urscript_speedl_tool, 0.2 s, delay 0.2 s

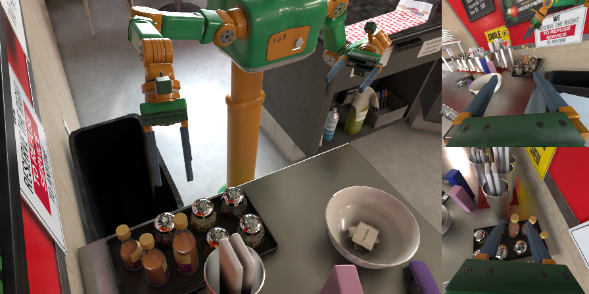R -88 497 390, 14 67 -73, -99 2 -17, 46. L 320 547 736, -61 7 -79, -78 12 61, 80. Camera 760, 0 73 68, 100 1 0

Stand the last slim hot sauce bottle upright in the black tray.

speedl(in_tool([-0.001, 0.000, -0.002, 0.00, 0.00, 0.00]), a=5) # right
rq_move(108) # right
speedl(in_tool([0.000, 0.000, 0.000, 0.00, 0.00, 0.00]), a=5) # left
rq_move(0) # left
